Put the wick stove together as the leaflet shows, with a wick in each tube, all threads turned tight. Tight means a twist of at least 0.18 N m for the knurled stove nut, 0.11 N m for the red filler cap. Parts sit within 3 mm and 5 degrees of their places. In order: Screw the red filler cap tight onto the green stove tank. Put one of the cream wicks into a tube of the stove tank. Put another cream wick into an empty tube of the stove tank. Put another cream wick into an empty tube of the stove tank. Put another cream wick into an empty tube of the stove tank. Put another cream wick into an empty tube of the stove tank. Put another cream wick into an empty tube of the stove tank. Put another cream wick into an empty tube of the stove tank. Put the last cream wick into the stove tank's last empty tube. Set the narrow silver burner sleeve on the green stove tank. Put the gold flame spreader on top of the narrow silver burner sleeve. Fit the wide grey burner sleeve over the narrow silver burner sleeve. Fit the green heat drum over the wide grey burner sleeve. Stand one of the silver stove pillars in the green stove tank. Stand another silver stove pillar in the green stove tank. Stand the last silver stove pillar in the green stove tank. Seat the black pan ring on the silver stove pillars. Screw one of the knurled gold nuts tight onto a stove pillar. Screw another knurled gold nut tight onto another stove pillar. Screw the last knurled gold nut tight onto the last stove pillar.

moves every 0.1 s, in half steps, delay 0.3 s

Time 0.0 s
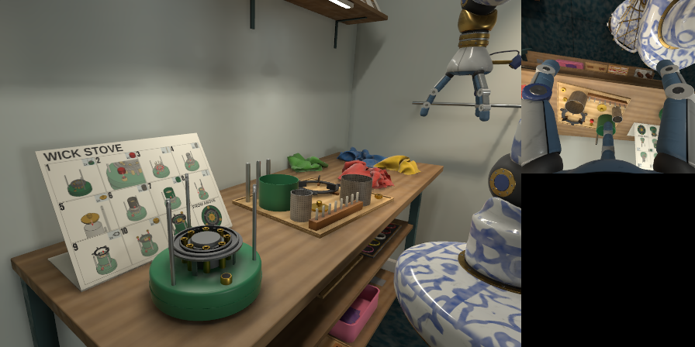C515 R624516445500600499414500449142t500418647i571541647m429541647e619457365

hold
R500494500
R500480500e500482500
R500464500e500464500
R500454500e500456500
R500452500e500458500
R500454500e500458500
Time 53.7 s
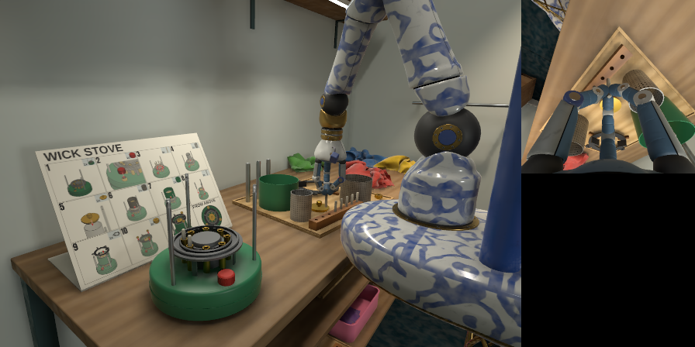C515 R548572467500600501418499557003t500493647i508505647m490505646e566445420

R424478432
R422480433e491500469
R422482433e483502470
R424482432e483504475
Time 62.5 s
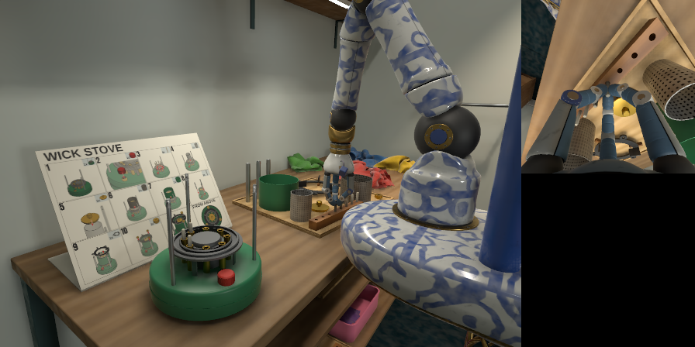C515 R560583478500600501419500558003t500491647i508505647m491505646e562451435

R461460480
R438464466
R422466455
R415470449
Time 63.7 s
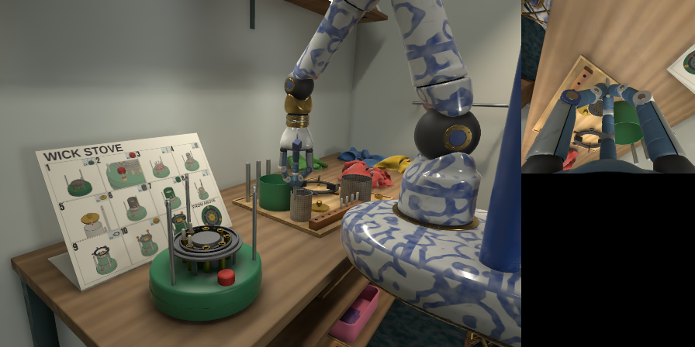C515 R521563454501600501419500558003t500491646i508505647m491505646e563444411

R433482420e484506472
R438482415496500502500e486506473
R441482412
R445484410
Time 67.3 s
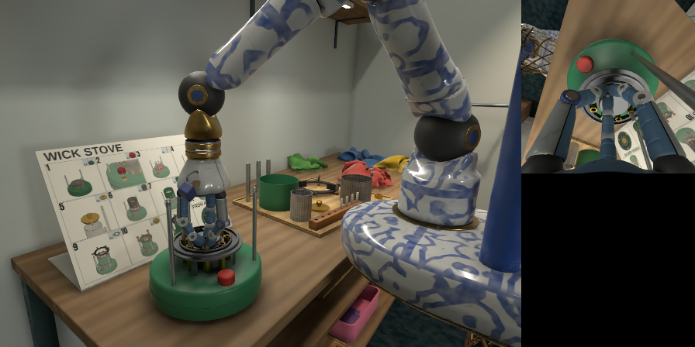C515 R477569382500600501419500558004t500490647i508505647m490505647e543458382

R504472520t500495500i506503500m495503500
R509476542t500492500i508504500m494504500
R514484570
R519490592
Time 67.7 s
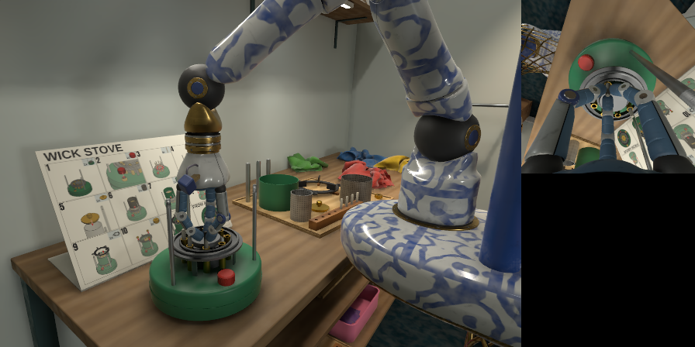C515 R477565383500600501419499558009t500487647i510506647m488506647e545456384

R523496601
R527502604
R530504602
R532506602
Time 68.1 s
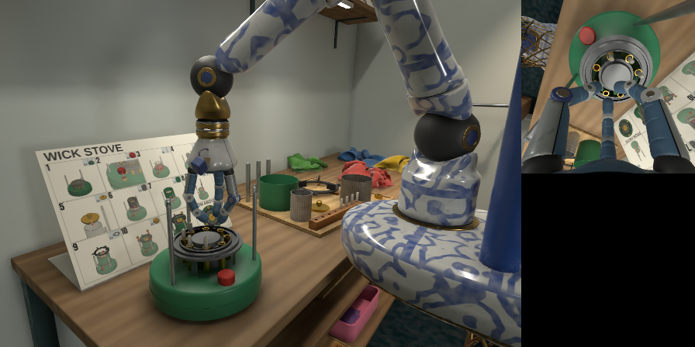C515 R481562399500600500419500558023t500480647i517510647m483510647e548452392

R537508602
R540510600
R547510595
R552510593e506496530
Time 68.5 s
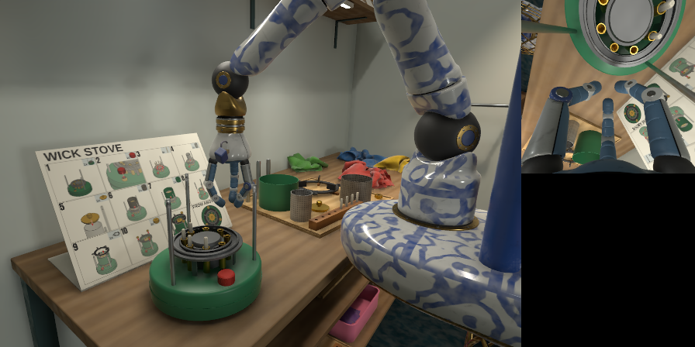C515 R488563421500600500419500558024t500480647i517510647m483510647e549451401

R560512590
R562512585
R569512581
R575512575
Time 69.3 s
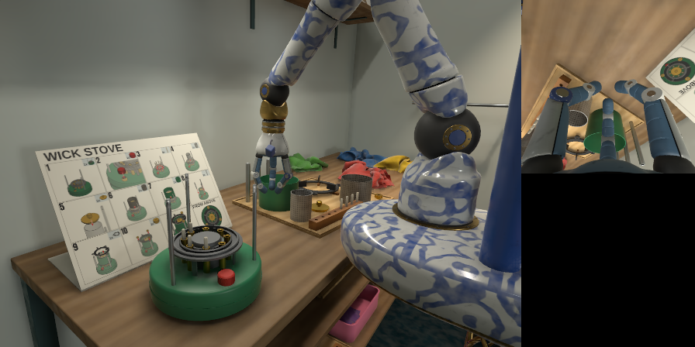C515 R514568458500600499419500558024t500480647i517510647m483510647e555449417

R595512549
R596514546501500497500
R597516544
R597518539
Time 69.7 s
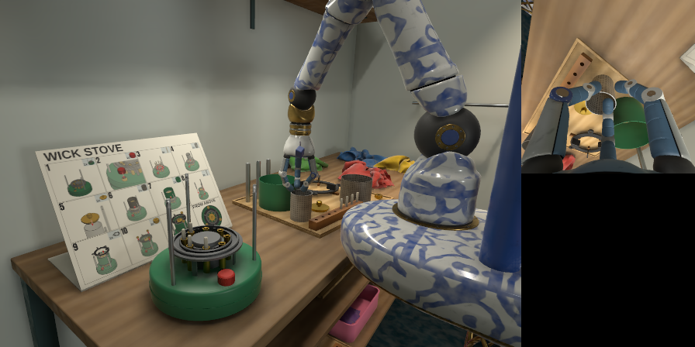C515 R534571471499600499419500558024t500480647i517510647m483510647e560448424

R593522535
R580524531e510510535
R557524522e502512530
R531522513
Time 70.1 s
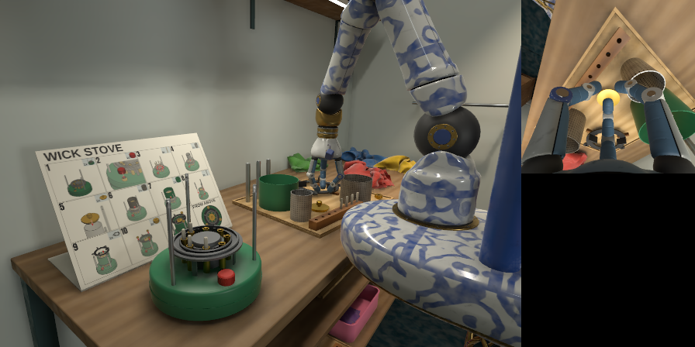C515 R555575479500600499419500558024t500480647i517510647m483510647e566448432

R513512505
hold
R502500499
hold
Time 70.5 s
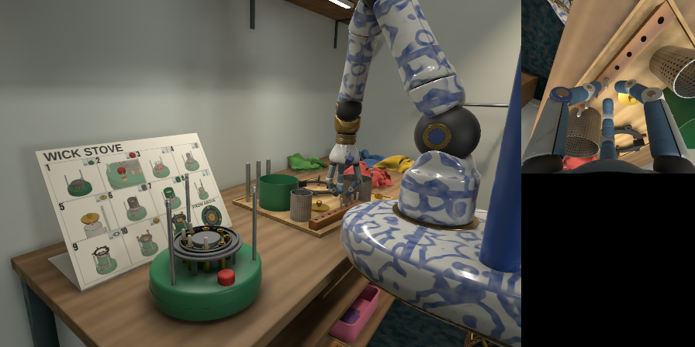C515 R566580483500600499419501558024t500480647i517510647m483510647e566450437

hold
hold
R500512500t500505500i495497500m505498500
R498524501503500501500
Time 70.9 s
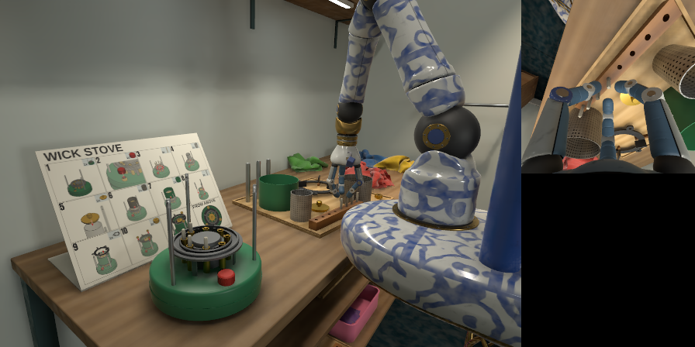C515 R566580483500600499419501558024t500480647i517510647m483510647e566450437

R498526501t500505500i495497500m505498500
R500520500t500505500i494497500m505497500
R502512499t500505500i495497500m504497500
Rt500505500i494497500m505497500
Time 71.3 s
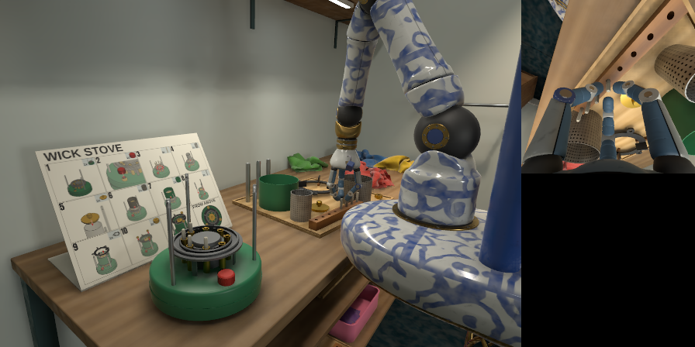C515 R566584484500600500419500558015t500485647i513507647m487508647e565452440

Rt500505500i494497499m505497500
Rt500502500i498499499m501499499
Rt500503497i494497496m505497496
R500498500t500505496i492495494m508495494
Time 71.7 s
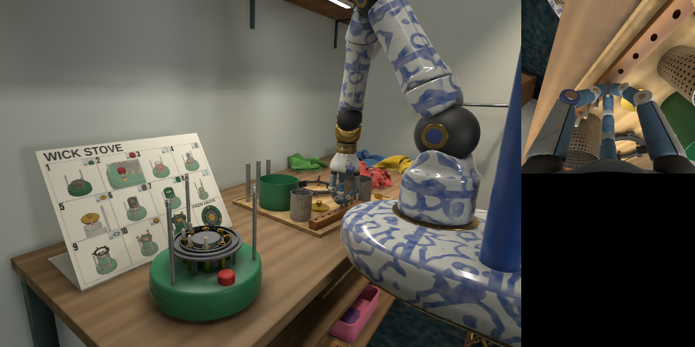C515 R566585483500600500419500558005t500490647i508505648m491506648e565453441

R500486500i492495495
R500474500i493496496m507496497
R500464500t500505498m507497497
R497460499
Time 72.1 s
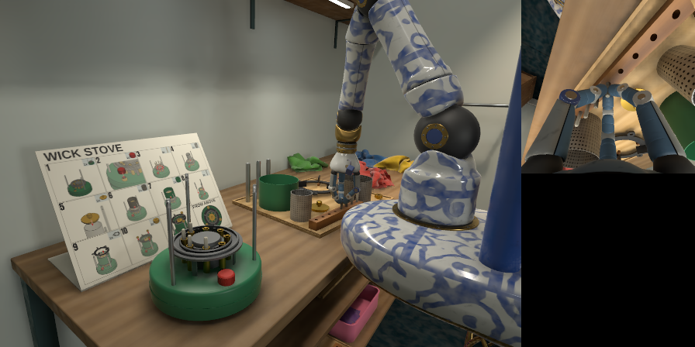C515 R566584484500600500419500558003t500490646i507504646m491505646e565452440

R483458485500502500500
R466460471500506500500
R446464454499510498500
R430468438499512498500
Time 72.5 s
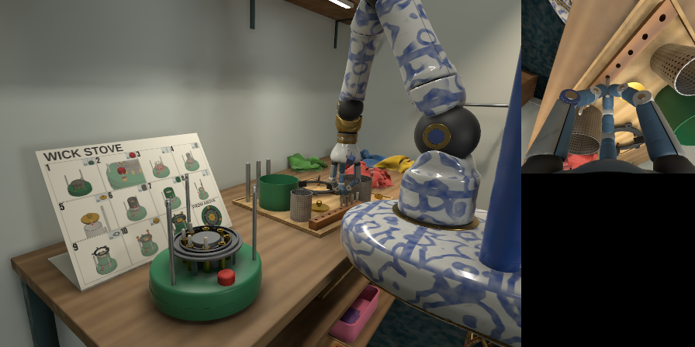C515 R564576482500600501419499559003t500490646i507504647m491505646e568448433

R423472431498512501500
R420474430498512501500
R420478430498512501500
R419480428498512501500
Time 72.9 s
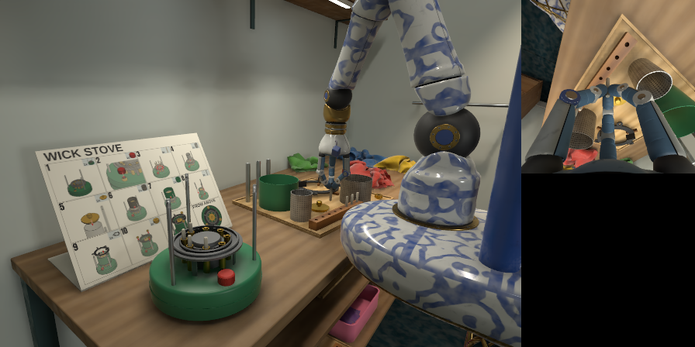C515 R550569470500600501424500565003t500490646i507504647m491505646e569444421

R418482428498512501500
R418482428499512503500
R418482428499512503500
R419484426496512502500
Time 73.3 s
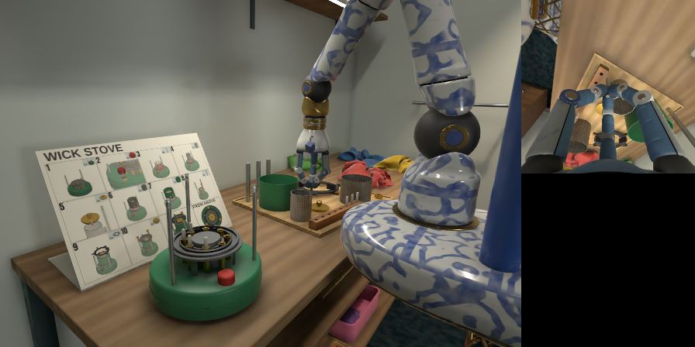C515 R533564455501600501430500572003t500490646i507504647m491505646e570443413

R417484427496512502500
R417484427498512501500
R419486428498512501500e465512469
R418488428499512503500
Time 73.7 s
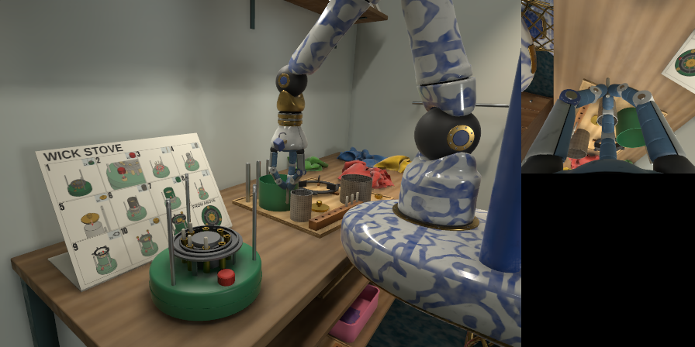C515 R515561440501600501437500578003t500490646i507504647m491505646e566443408

R418488428499512503500
R419488428498512501500i494496497m507496496
R419490428498512501500
R420494430498512501500
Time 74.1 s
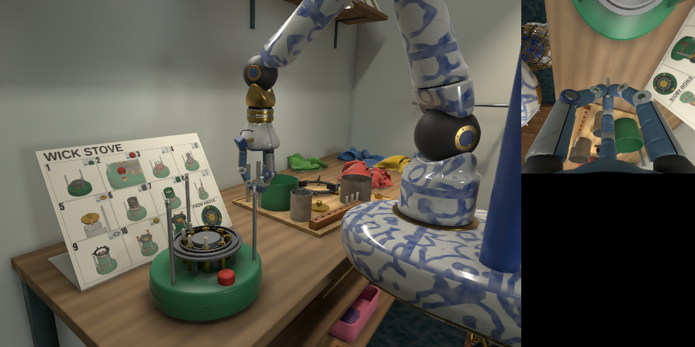C515 R497558424501600501445500583003t500490646i507504647m491505646e558446401

R425498436498512501500
R435502445499510503500
R456510462499506503500
R475514478499504503500
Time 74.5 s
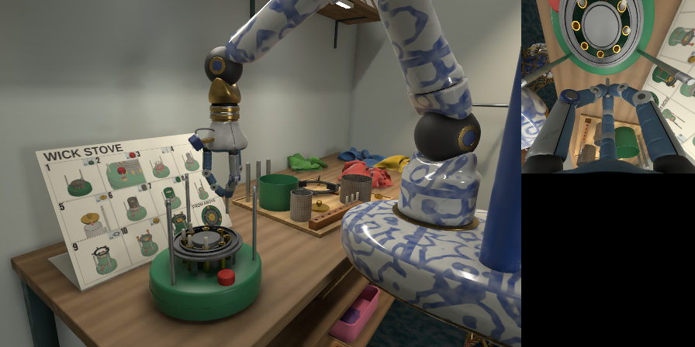C515 R480556409501600501453500588003t500490646i508504647m491505646e548452395

R491510493
R497504499
hold
hold
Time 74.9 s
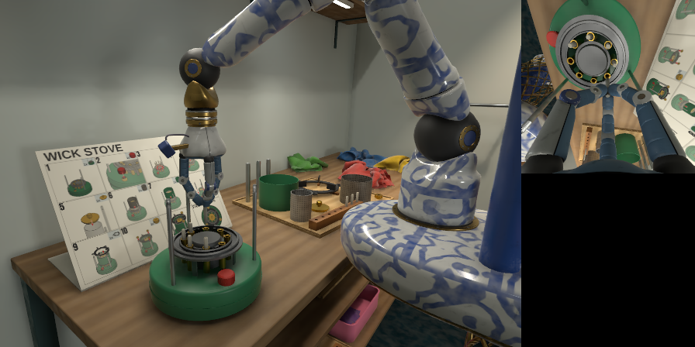C515 R473558403500600501456500590003t500490646i508504647m491505646e543456392

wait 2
R502508499
R502516499
R502520499
R502522499
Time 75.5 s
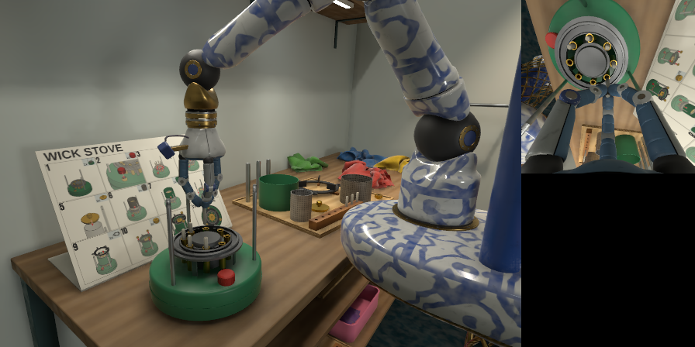C515 R473559403500600500456500590003t500490646i508504647m491505646e543456392

R502526499
R500528500
R500528500
R500524500
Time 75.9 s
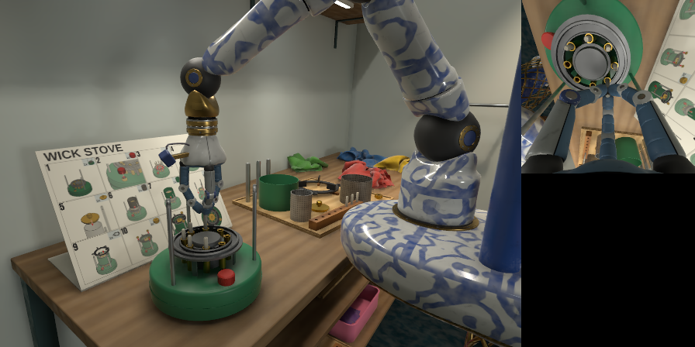C515 R473563403500600500456500590003t500490646i508504647m491505646e541457392

R500514500
hold
hold
hold
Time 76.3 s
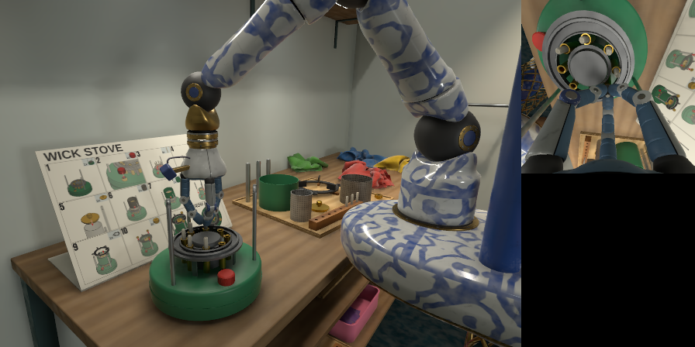C515 R473569403500600500456500590003t500490646i508504647m491505646e538459392

Rt500503499i497498498m503498498
R501498502t500500499i499500500m501500500
R500496500t500499500i501501500m499501500
R500494500t500498500i502501500m499501500
R500484500t500498500m498501500
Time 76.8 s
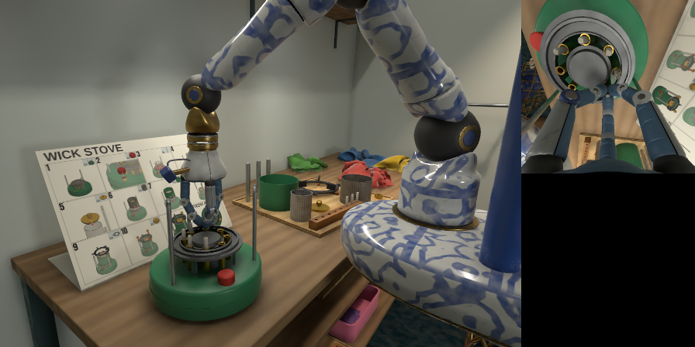C515 R473569403500600500456500590004t500490646i508504647m491505646e539459392

R503472503t500497500i503501500m497501500
R516470513500498500500t500492500i508505500m493504500
R531474526500496500500t500493500
R550484546499494498500
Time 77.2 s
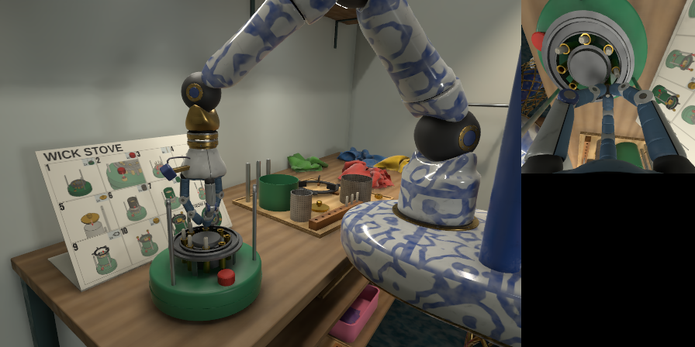C515 R473567403500600500456500590008t500487646i510505647m489506647e540458392

R565492561499492498500
R574498567502490499500
R579502569502490499500
R580506570502492499500
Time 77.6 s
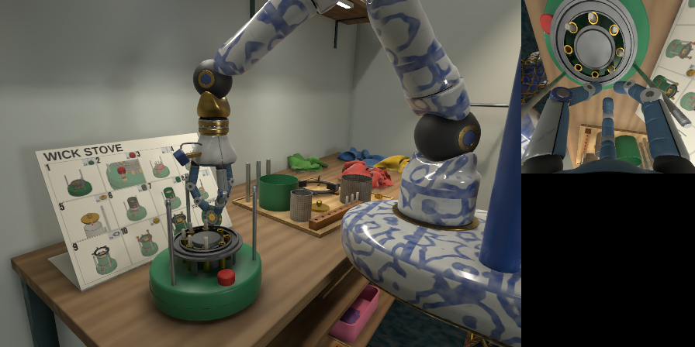C515 R482562411500600500452500588023t500480646i517510647m483509647e548452397

R579508573501492497500
R581510572501492497500
R580510570500490500500e528488521
R578512571500490500500e524490520
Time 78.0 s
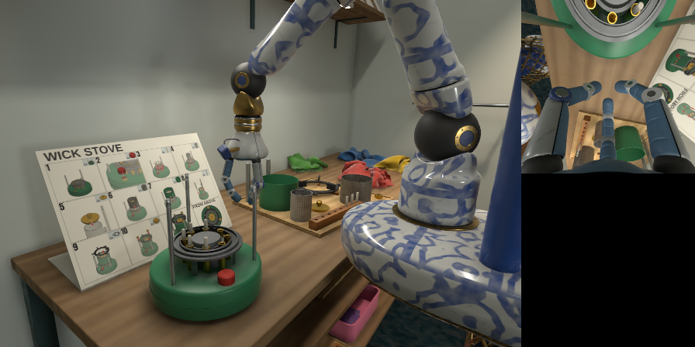C515 R499563425499600500446499584024t500480646i518510647m483510647e557447404

R578512571501492497500
R578512571501492497500
R577512569502490499500
R579514569502490499500
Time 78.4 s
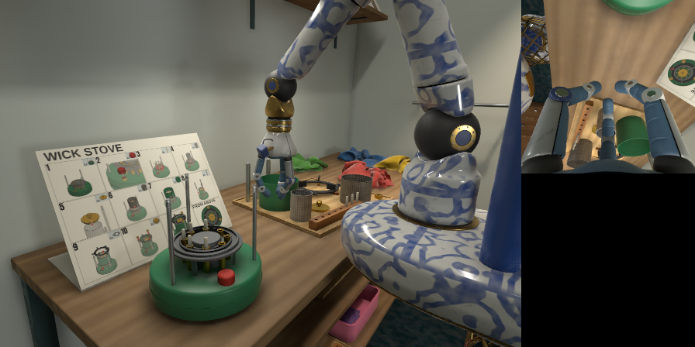C515 R516566440499600500440500580024t500480646i518510647m483510647e563444409

R578514571501492497500
R578516571501492497500
R580516570502492499500
R578516571502492499500
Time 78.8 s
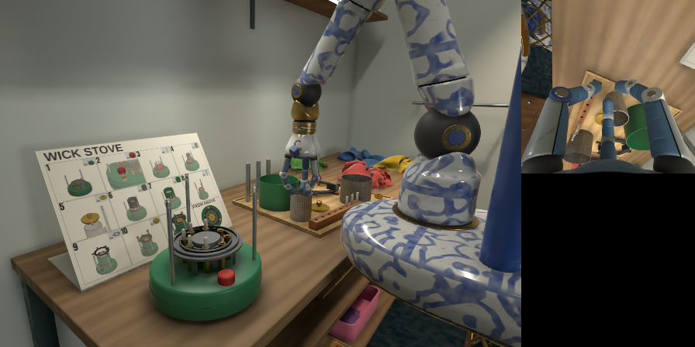C515 R533568455499600499435500576024t500480646i518510647m483510647e567444416

R578518571501490497500
R578520571501490497500
R577520569502492499500
R572522563502492499500
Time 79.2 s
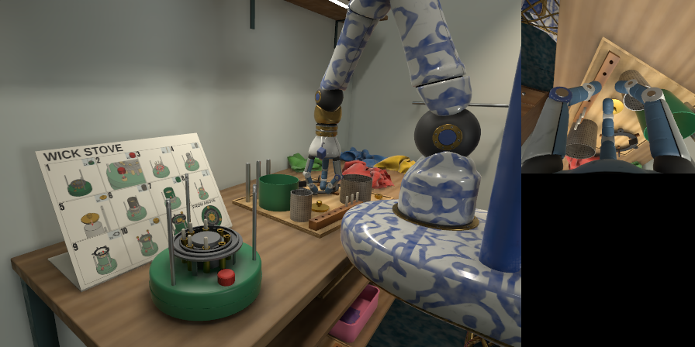C515 R551572470499600499430500572024t500480646i518510647m483510647e567445425

R562522554504492498500
R543522540502494499500
R528520525
R512512512
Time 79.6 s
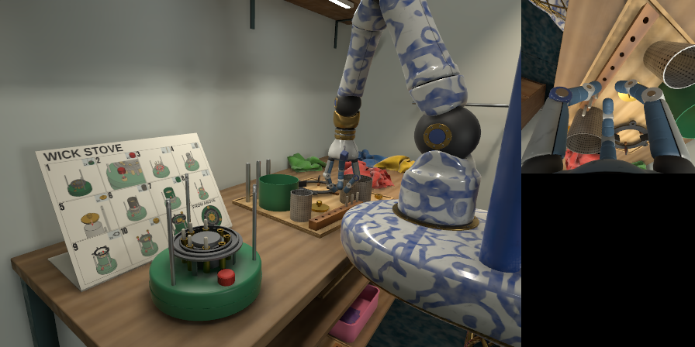C515 R567577484500600499425500567024t500480646i518510647m483510647e569449437

R503502503502500499500
hold
hold
hold
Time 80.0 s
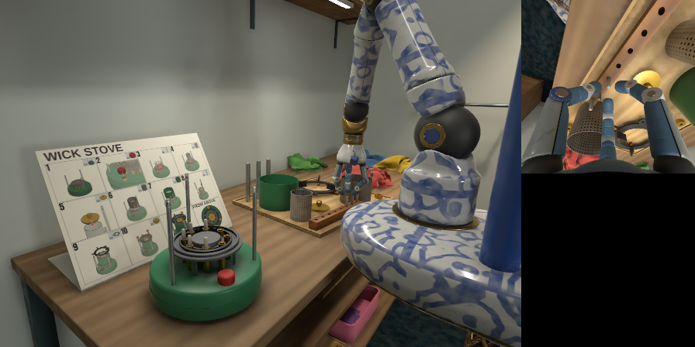C515 R572580489500600500424500565024t500480646i518510647m483510647e569451442

R498512501t500504500i495497499m505498500
R497524499
R497528499t500504500i495497500m505497500
R499522498t500504500i496498500m505497500
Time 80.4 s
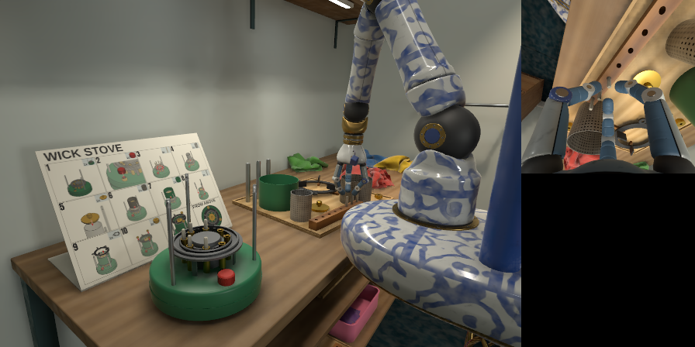C515 R572580489500600500424500565024t500480646i518510647m483510647e569452442

R500512500t500504500i496498500m505497500
Rt500504500i495497500m505497500
Rt500504500i496497500m505497500
R500498500t500504500i495497500m505497500
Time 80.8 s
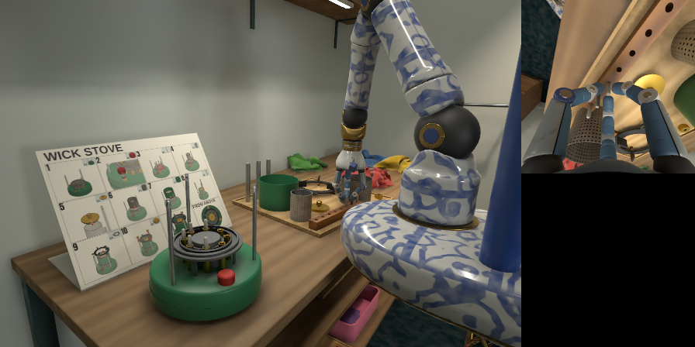C515 R572586489500600500424500565012t500485646i512507647m489507647e568454446

Rt500501499i498499498m503498498
R500496500t500504498i493496496m506496496
R500486500t500505497i492496495m508496495
R500474500i493496496m507496495
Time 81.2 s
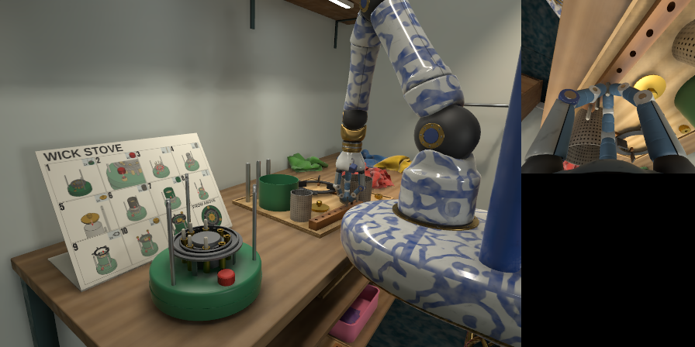C515 R572585489500600500424500565005t500489647i509505648m492505648e568454446

R499466498
R497460499m506496496
R482458488
R462460477500504500500
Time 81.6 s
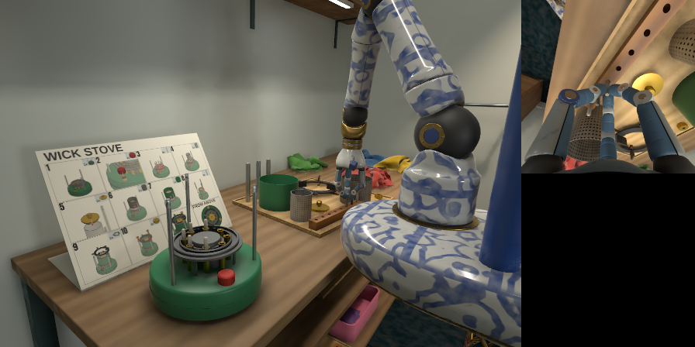C515 R571582489500600500424500565003t500488646i508505646m494504646e569451442

R440462465500508500500
R424464454499508498500
R416466446499508498500e489486444
R414470445498508501500e492488449
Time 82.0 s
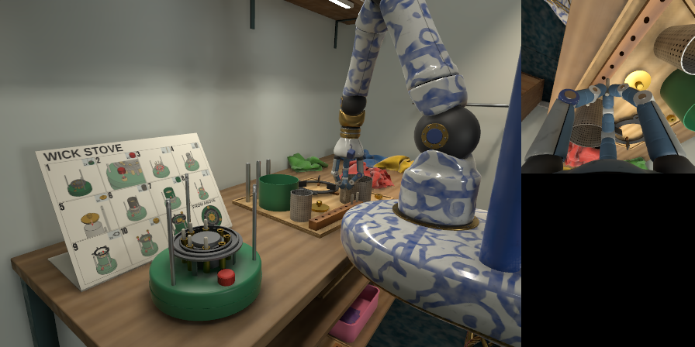C515 R566573486500600501425499567003t500488646i508505646m493504646e570447432

R413472443498508501500i495495496m505497497
R417474442498508501500
R417474437499508503500
R418476435499508503500
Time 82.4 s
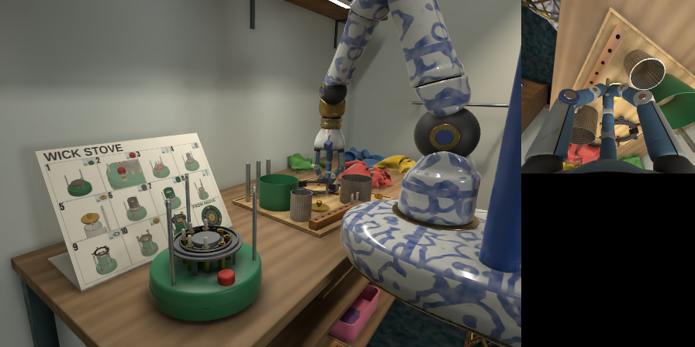C515 R548566474501600501430500571003t500488646i508505646m493504646e568444420

R421476431498508501500
R424476428498510501500
R429478424498510501500t500506497i496495497m503497498
R432478422498508501500
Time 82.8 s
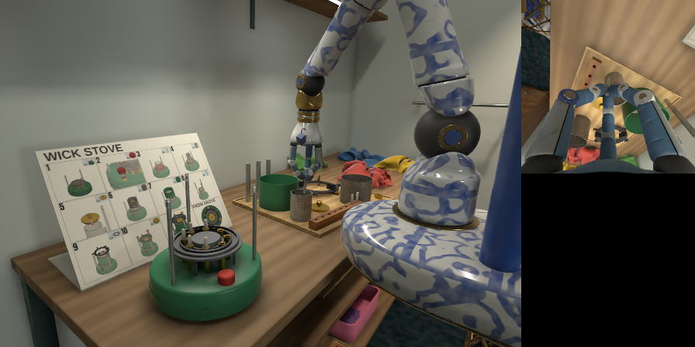C515 R530560461501600501434500575003t500488647i508505646m494504646e568443414

R433478420498508501500
R436480416498508501500
R442480414498508501500
R446482412499508503500
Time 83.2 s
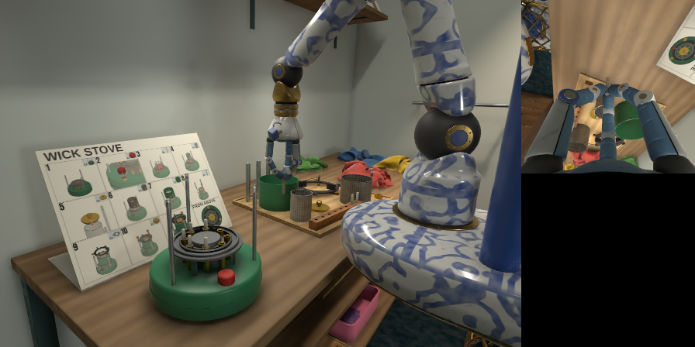C515 R514555445501600501439500580003t500488647i508505646m494504646e567443408

R450486408498508501500
R451488405498508501500
R452490403498508501500m502497499
R457494403498510501500
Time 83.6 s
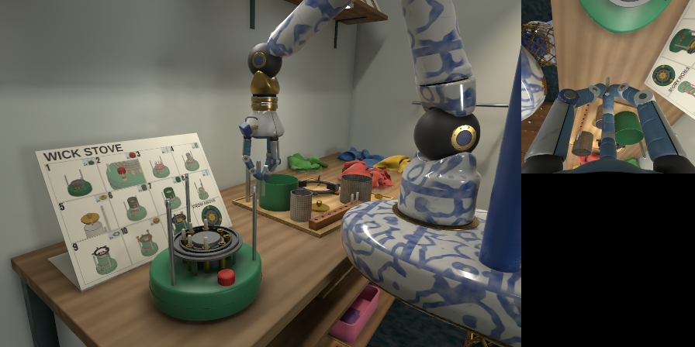C515 R501551426501600501445499583003t500488647i508505646m494504646e564444404

R459500404498510501500
R461508403498508501500e471516462
R466522414498506501500t500507497i497494498e468518461
R473534431498506501500
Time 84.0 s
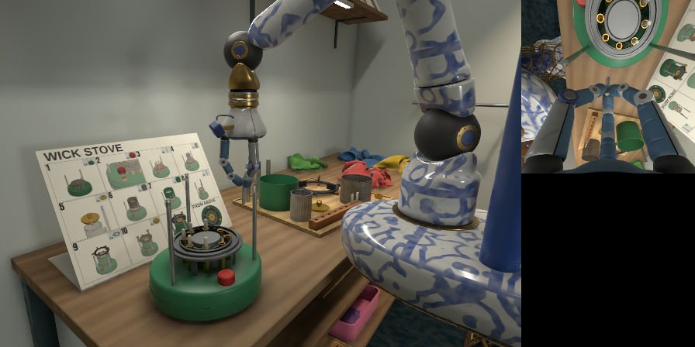C515 R491550405501600501451500587003t500488647i508505646m494504646e559446397

R485536459498506501500
R494532485
R498520496
hold
